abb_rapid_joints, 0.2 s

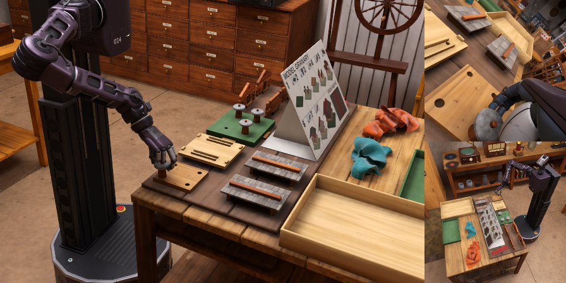R joints 87 74 -124 120 23 -46 86, 426 -294 75, 0 0 -100, 100 -9 0, 42, tips 13 11 105, 20 66 106, 5 66 106, -8 34 56, -18 33 50. Torso joints 750. Base. Camera 977 -1270 778, -33 81 -49, 92 39 3
MoveAbsJ [86.7,74.5,-124.4,120.3,23.3,-46.1,85.6], vmax, fine, tool0;
g_MoveTo 42.1;
Set_thumb [12.8,10.9,104.8];
Set_index [20.1,65.5,105.6];
Set_middle [5.2,65.8,105.5];
Set_ring [-8.3,33.9,55.8];
Set_little [-18.1,32.7,50.4];
Set_torso [749.7];
Set_base [0.0,0.0,0.0];

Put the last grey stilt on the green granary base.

g_MoveTo 26.0;
Set_thumb [13.3,24.8,102.8];
Set_index [19.6,59.7,105.1];
Set_middle [5.2,59.9,104.0];
Set_ring [-8.3,33.9,53.8];
Set_little [-17.6,32.7,48.9];
Set_base [0.1,-0.3,0.0];
